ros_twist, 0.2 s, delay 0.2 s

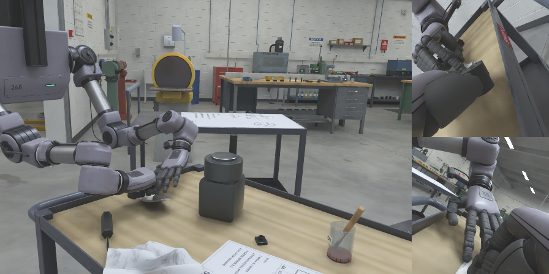R 599 46 852, -2 55 -83, 12 83 54, 0, tips 21 44 80, 20 45 124, 5 43 75, -11 40 66, -27 38 60. L 590 163 825, 22 -8 -97, -16 98 -11, 39, tips 55 -91 68, 30 -138 103, 5 -153 102, -20 -145 97, -44 -122 85. Base. Camera 1282 -644 1267, -56 80 -23, 81 58 3

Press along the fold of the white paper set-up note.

right_twist: {linear: {x: -0.004, y: -0.019, z: -0.001}, angular: {x: 0.00, y: 0.00, z: 0.00}}
right_gripper: {position: 0.000}
right_thumb: {thumb_x: 0.000, thumb_y: 0.000, thumb_z: 0.000}
right_index: {index_x: 0.000, index_y: 0.005, index_z: 0.003}
right_middle: {middle_x: 0.000, middle_y: 0.000, middle_z: 0.000}
right_ring: {ring_x: 0.000, ring_y: 0.000, ring_z: 0.000}
right_little: {little_x: 0.000, little_y: 0.000, little_z: 0.000}
left_twist: {linear: {x: 0.000, y: 0.000, z: 0.000}, angular: {x: 0.00, y: 0.00, z: 0.00}}
left_gripper: {position: 0.038}
left_thumb: {thumb_x: 0.010, thumb_y: -0.001, thumb_z: 0.000}
left_index: {index_x: 0.000, index_y: 0.000, index_z: 0.000}
left_middle: {middle_x: 0.000, middle_y: 0.000, middle_z: 0.000}
left_ring: {ring_x: 0.000, ring_y: 0.000, ring_z: 0.000}
left_little: {little_x: 0.000, little_y: 0.000, little_z: 0.000}
cmd_vel: {linear: {x: 0.000, y: 0.000}, angular: {z: 0.00}}
